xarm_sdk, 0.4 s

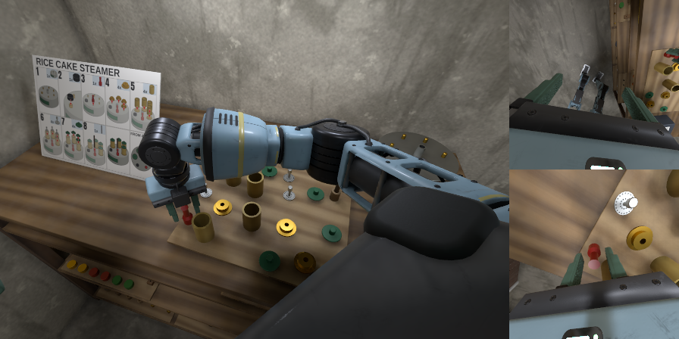R 543 -118 48, 0 0 -100, -20 -98 0, 41. L 376 163 291, 0 0 -100, 27 -96 0, 110. Base. Head -36 45. Camera 171 -48 534, 57 -42 -71, -59 -81 0
right.set_servo_cartesian([543.2, -117.7, 48.4, -179.9, 0.2, -11.4])
right.set_gripper_position(313)
left.set_servo_cartesian([376.3, 163.4, 290.8, 179.9, 0.2, 15.6])
left.set_gripper_position(850)
base.move(0.0, 0.0, 0.0)
head.move(-36.1, 45.1)

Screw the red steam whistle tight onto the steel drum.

right.set_servo_cartesian([543.6, -117.9, 26.0, -179.9, 0.0, -11.4])
right.set_gripper_position(112)
base.move(-0.1, 0.0, 0.0)
head.move(-36.0, 45.0)
